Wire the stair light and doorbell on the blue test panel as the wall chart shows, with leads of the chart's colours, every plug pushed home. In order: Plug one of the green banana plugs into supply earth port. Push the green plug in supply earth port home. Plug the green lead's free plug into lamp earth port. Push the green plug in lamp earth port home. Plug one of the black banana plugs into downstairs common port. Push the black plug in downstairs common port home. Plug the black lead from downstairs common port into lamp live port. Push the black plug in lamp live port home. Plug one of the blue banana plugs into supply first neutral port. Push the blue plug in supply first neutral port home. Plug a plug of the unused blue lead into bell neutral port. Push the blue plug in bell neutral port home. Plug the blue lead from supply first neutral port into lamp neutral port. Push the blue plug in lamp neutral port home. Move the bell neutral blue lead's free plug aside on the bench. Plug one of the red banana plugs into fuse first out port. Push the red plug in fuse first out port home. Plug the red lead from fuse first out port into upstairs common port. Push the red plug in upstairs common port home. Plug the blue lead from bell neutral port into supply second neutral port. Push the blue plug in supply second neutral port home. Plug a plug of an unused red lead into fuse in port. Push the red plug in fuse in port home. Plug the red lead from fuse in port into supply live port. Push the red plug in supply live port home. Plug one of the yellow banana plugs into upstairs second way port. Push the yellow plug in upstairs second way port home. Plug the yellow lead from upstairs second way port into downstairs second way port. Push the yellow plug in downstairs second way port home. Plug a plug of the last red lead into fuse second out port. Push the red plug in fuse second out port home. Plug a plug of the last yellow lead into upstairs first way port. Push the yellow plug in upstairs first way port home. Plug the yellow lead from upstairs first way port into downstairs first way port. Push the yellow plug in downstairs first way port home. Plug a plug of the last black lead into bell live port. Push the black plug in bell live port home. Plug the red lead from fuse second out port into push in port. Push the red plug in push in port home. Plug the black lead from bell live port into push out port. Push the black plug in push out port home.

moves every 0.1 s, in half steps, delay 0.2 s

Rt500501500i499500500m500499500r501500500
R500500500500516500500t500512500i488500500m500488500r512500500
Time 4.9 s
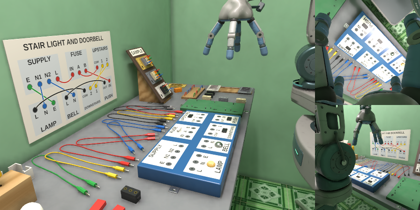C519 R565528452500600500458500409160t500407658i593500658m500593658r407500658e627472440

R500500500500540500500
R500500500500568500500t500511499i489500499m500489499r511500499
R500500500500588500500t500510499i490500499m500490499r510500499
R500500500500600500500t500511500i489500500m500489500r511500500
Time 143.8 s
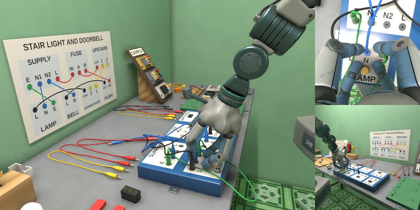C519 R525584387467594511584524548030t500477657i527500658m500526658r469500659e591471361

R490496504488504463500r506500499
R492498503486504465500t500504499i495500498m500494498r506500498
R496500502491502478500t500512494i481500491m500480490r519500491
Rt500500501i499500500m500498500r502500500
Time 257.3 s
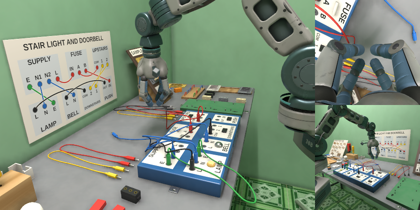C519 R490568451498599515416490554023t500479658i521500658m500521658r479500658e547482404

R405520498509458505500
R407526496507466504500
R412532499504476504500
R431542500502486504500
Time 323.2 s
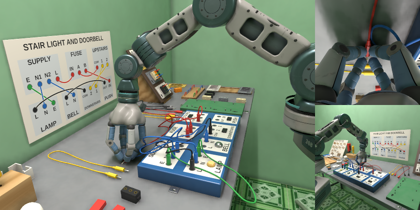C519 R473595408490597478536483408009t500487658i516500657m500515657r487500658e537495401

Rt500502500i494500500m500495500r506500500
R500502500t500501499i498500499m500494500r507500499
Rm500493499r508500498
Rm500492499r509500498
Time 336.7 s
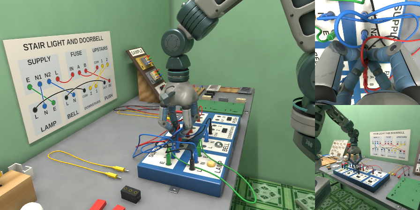C519 R514580412500600500465500594004t500487652i511500652m500511652r488500653e564471385

R489500523
R491500519
R493494510
R500490500
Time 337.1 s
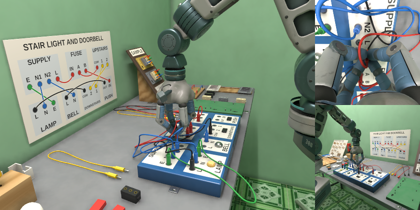C519 R512580416500600500465500594004t500487652i511500652m500511652r488500653e562472388

R505486491t500523484r538500465
R511488483
R512492476
R514498474
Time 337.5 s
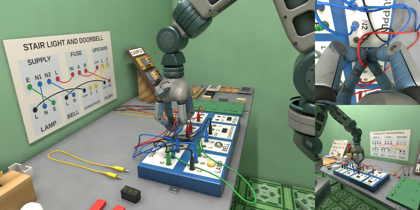C519 R512578415500600500465500594004t500487652i511500652m500511652r488500653e564471387

R511502477
R509506481
R505504489
R503502494
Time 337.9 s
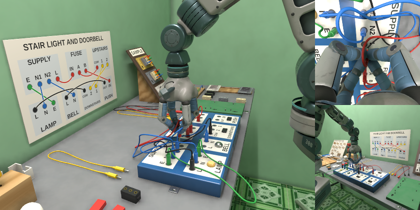C519 R514578411500600500465500594004t500487652i511500652m500511652r488500653e566470383

hold
hold
R499504501
R499510501t500522485i463500465
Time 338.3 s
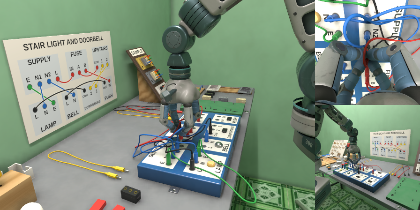C519 R515578410500600500465500594004t500487652i511500652m500511652r488500653e566470383

R499510501
R500508500
R501508499
R500510500
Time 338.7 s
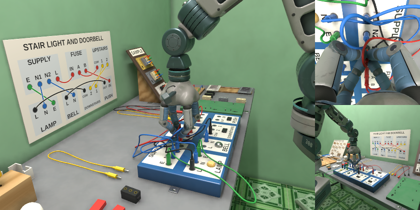C519 R515580410500600500465500594004t500487652i511500652m500511652r488500653e565470384

R500510500
R500508500
hold
hold
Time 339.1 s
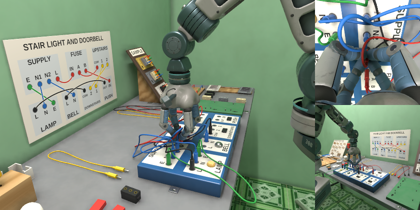C519 R515582410500600500465500594004t500487652i511500652m500511652r488500653e564471384

R500502500
hold
R500504500
R500510500
R500516500
R500520500
R501520499
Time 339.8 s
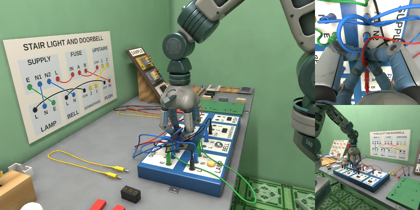C519 R515584410500600500465500594004t500487652i511500652m500511652r488500653e563471385

R501522499
R501520499
R500522497t500524482i464500467r538500466
hold
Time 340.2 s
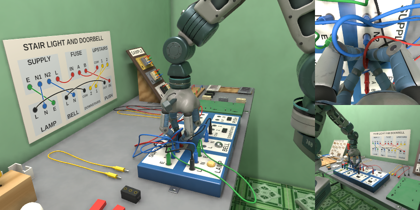C519 R515585410499600500465499594004t500488652i510500652m500510652r488500653e563472385

hold
R500514497t500520487i468500474m500469474r533500473
R500510497t500513492i478500484m500478484r524500483
R500508497t500505497i492500495m500492495r509500495
Rt500499500i501500500m500501500r499500500
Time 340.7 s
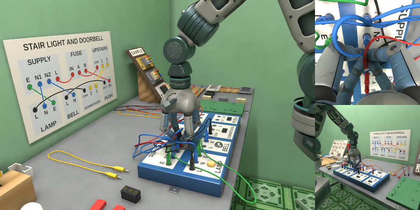C519 R515585410499600500465500594005t500487652i511500652m500511652r487500653e563472385

Rt500498500i502500500m500502500r498500500
hold
R500506500
R500498500
R500480500m500499499r501500499
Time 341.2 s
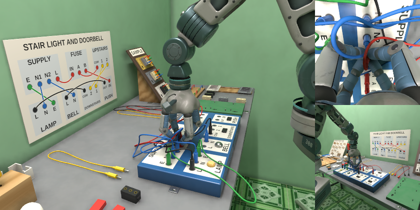C519 R515586410500600500465500594010t500485652i513500653m500514653r484500653e562472385

R503458503m500498499
R507434510t500501500r502500499
R512422520t500498502i504500502m500503502r497500502
R514420535t500494503i508500503m500508503r494500503
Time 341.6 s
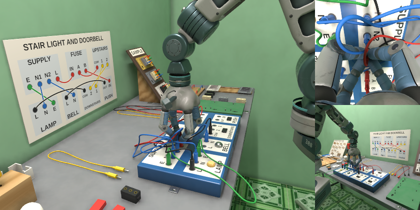C519 R515580410500600500465500594009t500485652i513500652m500513652r485500653e567469383

R515426551499502499500t500492504i510500504m500509504r492500504
R513444570499512499500m500508503r493500503e507498515
R508462585499526499500t500496502m500505503
R502480590501542499500t500498501m500504502
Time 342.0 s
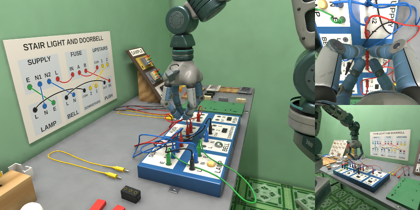C519 R518564418499600500466500594022t500479656i521500656m500520655r479500656e573467384

R497494596501554499500
R492502595500558500500
R491506594500558500500
R491510594500560500500r499500500
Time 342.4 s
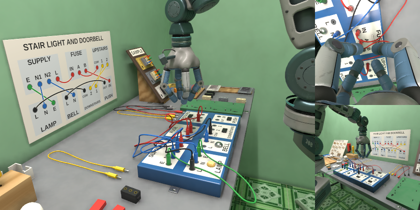C519 R518560440500600500504500600029t500476657i524500657m500524657r476500657e568469395

R491512594503560500500
R491514594503560500500
R489518592501558501500t500504500i496500500m500495500r504500500
R489522592501558501500
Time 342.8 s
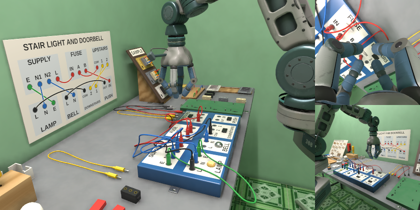C519 R516562458501600500541500591029t500476657i524500657m500524657r476500657e562474409

R489528589501560501500t500504500m500496500
R490546574500560500500t500503499i497500499m500496498r503500499
R493564557500556500500t500501500i501500500m500499500r499500500
R495570534501546501500i499500500r501500500
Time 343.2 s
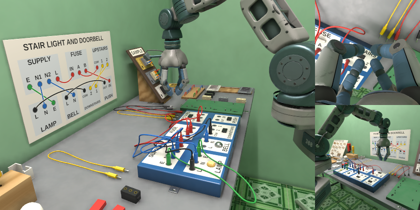C519 R514569478501600499579500561020t500480657i520500657m500520657r480500657e557482425

R499564516501534501500i500500501m500501501r500500501
R502552504501518501500
R500538500
R499520499
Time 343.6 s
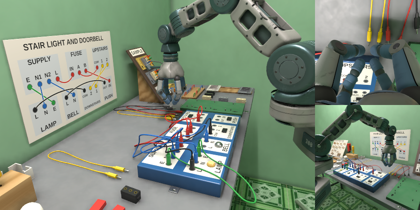C519 R514581483500600499592500539020t500480657i520500657m500520657r480500657e554489431

hold
hold
hold
R496512502498500493500
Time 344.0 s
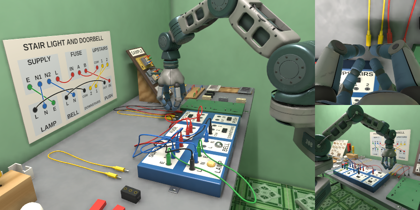C519 R513585483500600499592500538020t500480657i520500658m500520658r480500658e553490431

R492524506497498486500
R487530507491496478500
R487528507489496473500
R490530504492496476500
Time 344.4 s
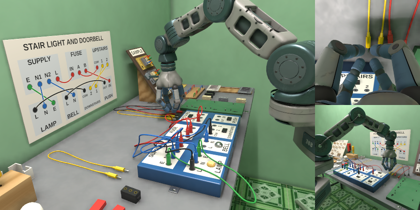C519 R512589484509599496592493540020t500481657i520500658m500520658r480500658e548496435

R493530502494496483500
R497524500496498490500
R500516500
hold
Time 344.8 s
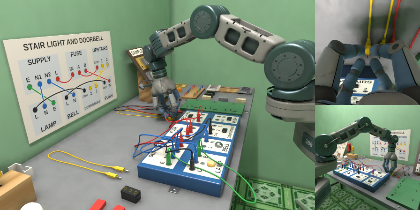C519 R511595485523597491589483542020t500481657i520500658m500520658r480500658e541506441

hold
hold
Rt500505500i495500500m500495500r505500500
hold
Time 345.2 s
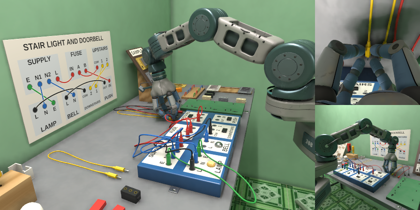C519 R511596485523597491589483542020t500481657i520500658m500520658r480500658e541506441

Rt500505500i495500500m500495500r505500500
Rt500505500i494500500m500495500r506500500
Rt500505500i494500500m500495500r505500500
Rt500505500i494500500m500495500r506500500
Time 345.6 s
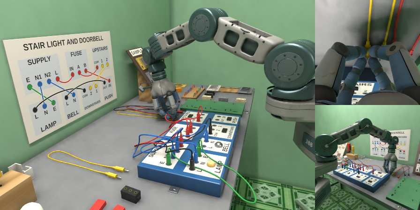C519 R511595485523597491589483542009t500486658i515500658m500514658r485500658e541506441

Rt500502500i493500499m500494500r506500500
Rt500501499i492500498m500494499r507500499
Rt500506497i492500495m500494496r506500496
Rt500510495i485500492m500488492r513500492
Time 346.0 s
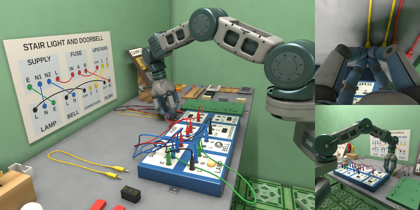C519 R511595485523597491589483542005t500487659i513500660m500511659r489500659e541506441

Rt500515492i479500487m500481488r519500487
Ri478500487
Rt500515492m500482489
hold
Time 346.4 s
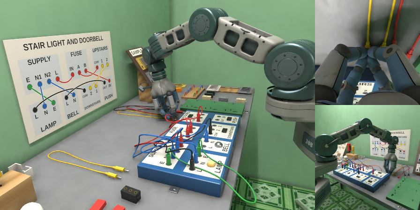C519 R511595485523597491589483542003t500488658i513500659m500509657r491500657e541506441

hold
hold
R500490500t500517490i475500484m500480487r521500486
R501476499501500501500t500522487i469500478m500473481r527500481
R506452497506498511500t500522486i468500477r528500480
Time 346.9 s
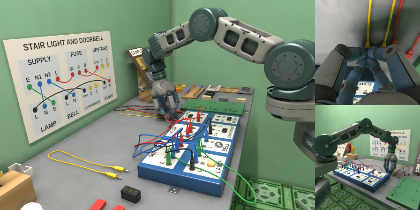C519 R511595485523597491589483542002t500488658i513500659m500509657r491500657e541506441

R511434494508494524500m500473480
R525422488512488539500
R538424484515486551500i467500477
R553434471515486556500m500473481
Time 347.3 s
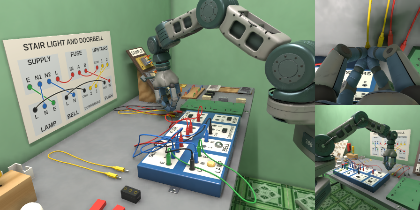C519 R513583484507600498589495546001t500488658i513500659m500508656r491500657e551491432

R564450462513486559500
R574468457511484561500
R580484454511484561500
R580506457508484561500
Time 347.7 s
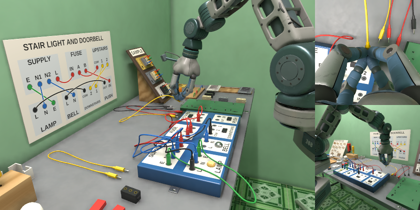C519 R527571475460591508577528558001t500488658i513500659m500508656r491500657e574474417

R576522464506486558500
R562536479504488548500e578538566
R546544486504492537500e569548569
R528540491500494520500
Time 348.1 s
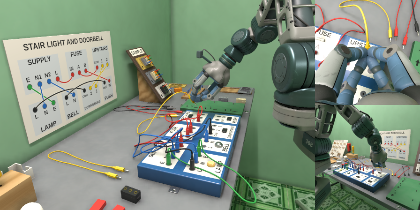C519 R539574469431572507558549565001t500488658i513500659m500508656r491500657e591475422

R514528497
R504514498
R501506499
hold
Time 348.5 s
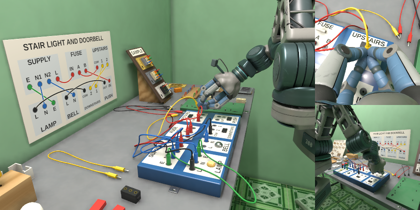C519 R543580468425566506552554567001t500488658i513500659m500508656r491500657e597481429

hold
R503508511t500521487i469500478m500475482r526500481
R506516522t500519489i471500481m500477485r524500484
R506516520t500518490i473500483m500479487r522500486
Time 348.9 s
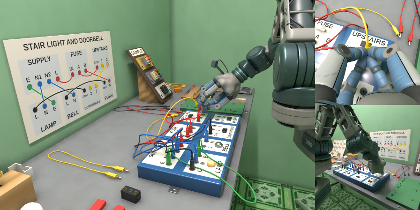C519 R543581468425566505552553567001t500488658i513500659m500508656r491500657e597481430

R504510507t500517491i474500484m500480488r521500487
R503504500t500516491i475500485m500481488r520500487
R503506500i476500485r519500488
R503508500500502500500m500482488
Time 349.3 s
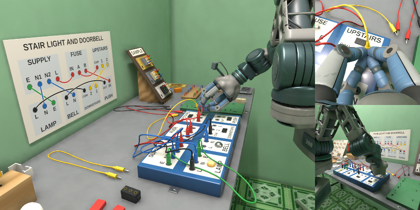C519 R544583471425566505551554567002t500488658i513500659m500509657r491500657e598483433

R503506500t500515491i477500486m500482489
R504502498
R510498498t500515492r518500489
R514496500m500483489
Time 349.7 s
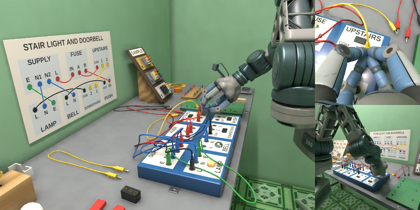C519 R545584471425565506552554567002t500488658i513500659m500509657r491500657e599484433

R514498500
R514500500i478500487
R513500501
R508500500
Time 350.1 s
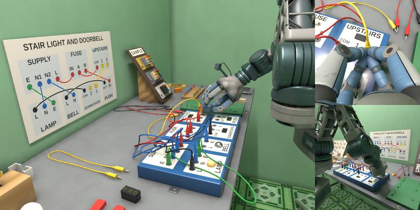C519 R547583471425565506552554567002t500488658i513500659m500509657r491500657e600484433

hold
hold
hold
hold
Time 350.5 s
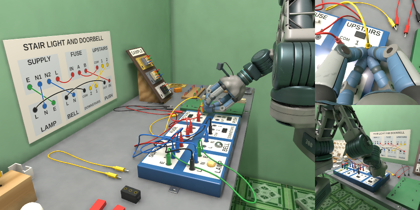C519 R549583471425565506552554567002t500488658i513500659m500509657r491500657e601483433

R500504500t500518490i472500482m500478486r523500485
R501506501t500528481i458500467m500464471r537500470
R501506501t500536471i449500450m500455455r546500454
R501508501i449500449m500455455r546500453
R501510501
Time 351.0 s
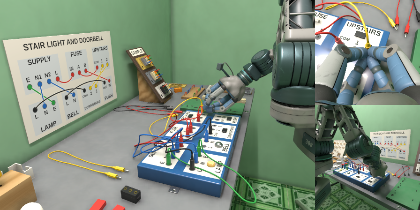C519 R549584471424565506552554567000t500488658i513500659m500508656r491500657e601484433

R503510503t500535473i448500450r545500455
Rt500526481i457500464m500466470r536500468
R500504503t500508494i481500487m500489491r513500490
Rt500494500i501500497m500508501r494500500
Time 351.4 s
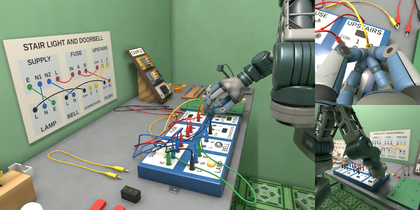C519 R549585470424565505551554567000t500490657i514500660m500507656r491500657e602485434

Rt500492501i504500498m500510502r492500501
R499502501501500499500t500492502m500508502
Rt500496501
Rt500499500
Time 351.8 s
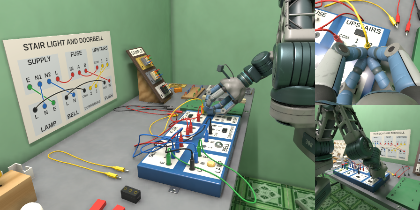C519 R549585471425565506552554567011t500484657i515500657m500514657r486500657e601485434

R500500500500500497500t500497500i504500500m500505500r495500500
R497498500498502484500
R494496500496502469500t500496500i505500500m500505500r495500500
R490494499498504462500m500504500r496500500
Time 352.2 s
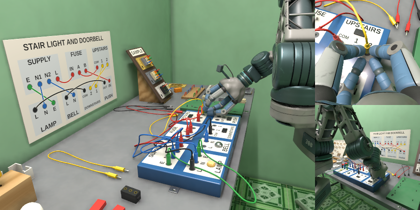C519 R549586471426567506553552567019t500480657i519500657m500519657r482500657e599483432

R489492500496504460500
R486492500496504460500
R484492502496504460500
R483492500496504460500
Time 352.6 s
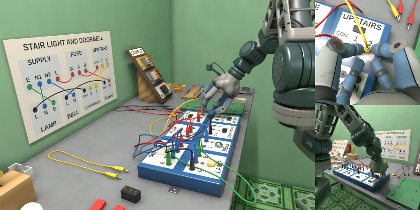C519 R547585471447584506567538564026t500477657i523500657m500523657r477500657e587476422

R484492502496504460500
R484494502495504462500
R486496503493504461500t500501500i499500500m500499500r501500500
R490498502493504461500t500508497i487500495m500488495r512500495
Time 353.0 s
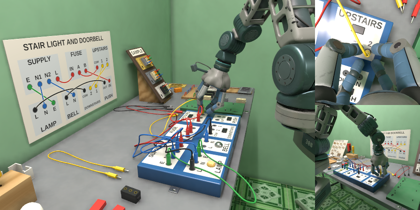C519 R545583471472596504577519561027t500477657i523500657m500523657r477500657e578474416

R492500500496504463500t500503500i497500500m500497500r503500500
R494500500498502476500t500510496i485500493m500485493r515500493
Rt500498501i503500502m500503502r497500502
Rt500497501i504500502
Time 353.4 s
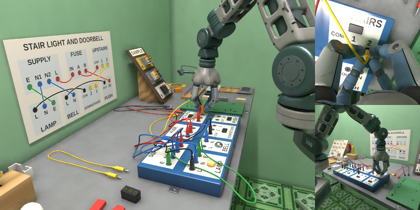C519 R543583471498600501581501558016t500482656i517500656m500517655r483500655e569477417

Rt500501500i498500499m500499500r502500499
Rt500517491i475500484m500476485r525500485
Rt500529480i458500466m500459467r541500467
Rt500498501i502500501m500503502r498500501
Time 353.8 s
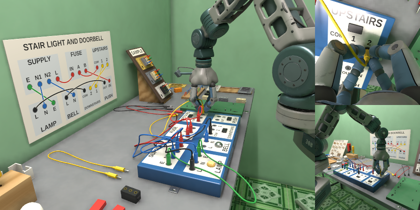C519 R543583471500600500581500558014t500483656i516500655m500516655r484500655e569477417

Rt500510495i483500490m500486492r516500490
Rt500522485i467500474m500469475r533500474
Rt500529478i459500462m500460463r541500463
R500504500m500461464
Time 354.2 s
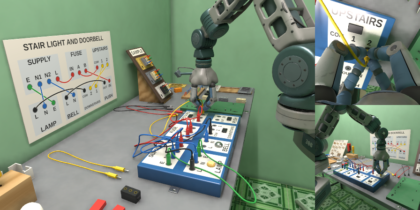C519 R543583471500600500581500558006t500486655i512500654m500511654r487500654e569477417

R500510500i460500463
R500516500
R500520500
R500524497t500527480
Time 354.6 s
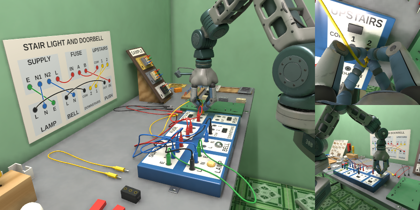C519 R543584471500600501581500558004t500487654i511500653m500510653r488500653e568477418

R500526497
hold
R499518499
hold
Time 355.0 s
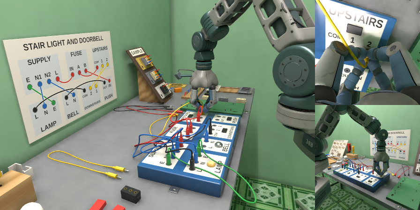C519 R543585471500600501581500558004t500487654i511500653m500510653r488500653e568478418

hold
R499514499t500523484i465500471m500467472r535500471
R499510499t500521486i468500475m500470476r532500475
Rt500514492i477500484m500478485r524500484
R499510499t500501499i495500497m500496498r505500497
Rt500492503i509500503m500510504r491500503
Rt500490504i512500504m500513505r489500504
Rt500490504i513500504m500514505r488500504
